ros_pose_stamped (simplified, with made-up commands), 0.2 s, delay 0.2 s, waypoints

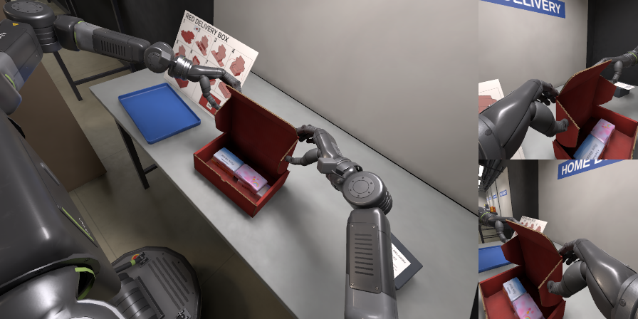R 538 -143 216, -2 71 -70, 79 44 42, 50, tips 14 14 124, 21 79 125, 4 79 125, -12 81 121, -28 82 109. L 522 93 217, 9 -70 -71, -85 32 -42, 45, tips 15 -19 124, 21 -77 125, 4 -79 125, -13 -80 121, -28 -83 110. Base. Camera 130 -290 635, 50 38 -78, 71 -70 11
right_pose: {position: {x: 0.5379, y: -0.1432, z: 0.2162}, orientation: {x: -0.403, y: -0.831, z: -0.340, w: 0.178}}
right_gripper: {position: 0.0504}
right_thumb: {thumb_x: 0.0144, thumb_y: 0.0137, thumb_z: 0.1241}
right_index: {index_x: 0.0211, index_y: 0.0792, index_z: 0.1252}
right_middle: {middle_x: 0.0042, middle_y: 0.0792, middle_z: 0.1254}
right_ring: {ring_x: -0.0122, ring_y: 0.0805, ring_z: 0.1214}
right_little: {little_x: -0.0276, little_y: 0.0820, little_z: 0.1094}
left_pose: {position: {x: 0.5219, y: 0.0925, z: 0.2166}, orientation: {x: 0.464, y: -0.799, z: 0.351, w: 0.148}}
left_gripper: {position: 0.0445}
left_thumb: {thumb_x: 0.0147, thumb_y: -0.0186, thumb_z: 0.1238}
left_index: {index_x: 0.0208, index_y: -0.0773, index_z: 0.1248}
left_middle: {middle_x: 0.0043, middle_y: -0.0790, middle_z: 0.1248}
left_ring: {ring_x: -0.0129, ring_y: -0.0804, ring_z: 0.1213}
left_little: {little_x: -0.0275, little_y: -0.0830, little_z: 0.1095}
base: {forward: 0.0000, left: 0.0000, turn_left: 0.000}

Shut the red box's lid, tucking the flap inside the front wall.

right_pose: {position: {x: 0.5079, y: -0.1402, z: 0.1906}, orientation: {x: -0.397, y: -0.834, z: -0.348, w: 0.162}}
right_gripper: {position: 0.0499}
right_thumb: {thumb_x: 0.0149, thumb_y: 0.0148, thumb_z: 0.1244}
right_index: {index_x: 0.0212, index_y: 0.0794, index_z: 0.1252}
right_middle: {middle_x: 0.0042, middle_y: 0.0795, middle_z: 0.1254}
right_ring: {ring_x: -0.0122, ring_y: 0.0811, ring_z: 0.1214}
right_little: {little_x: -0.0277, little_y: 0.0818, little_z: 0.1095}
left_pose: {position: {x: 0.4920, y: 0.0828, z: 0.1918}, orientation: {x: 0.449, y: -0.807, z: 0.366, w: 0.117}}
left_gripper: {position: 0.0514}
left_thumb: {thumb_x: 0.0158, thumb_y: -0.0116, thumb_z: 0.1245}
left_index: {index_x: 0.0209, index_y: -0.0793, index_z: 0.1253}
left_middle: {middle_x: 0.0043, middle_y: -0.0800, middle_z: 0.1249}
left_ring: {ring_x: -0.0129, ring_y: -0.0802, ring_z: 0.1213}
left_little: {little_x: -0.0275, little_y: -0.0814, little_z: 0.1096}
base: {forward: 0.0000, left: -0.0004, turn_left: 0.000}
